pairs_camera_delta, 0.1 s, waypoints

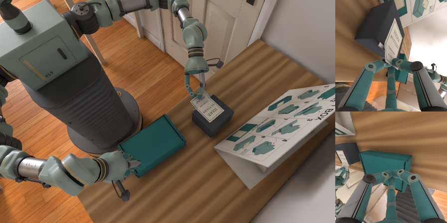R -109 170 679, 45 12 89, -88 22 41, 0, tips 0 -6 146, 7 5 146, -7 5 147. L 119 -61 814, 6 100 6, 33 4 -94, 0, tips 0 10 146, 4 -1 145, -6 -3 147. Base. Camera 804, -7 -42 -90

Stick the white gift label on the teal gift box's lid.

R: position x=+8 y=+4 z=+2 rotation rx=+0.1 ry=-0.1 rz=+0.8 thumb thumb_x=+0 thumb_y=+2 thumb_z=-2 index index_x=-5 index_y=-3 index_z=-3 middle middle_x=+4 middle_y=-2 middle_z=-2 | L: position x=-11 y=-29 z=-41 rotation rx=+0.3 ry=+0.0 rz=+0.2 thumb thumb_x=+0 thumb_y=-9 thumb_z=-5 index index_x=-11 index_y=+5 index_z=-7 middle middle_x=+14 middle_y=+8 middle_z=-10 | base forward=+0 left=+0 turn_left=+0.0
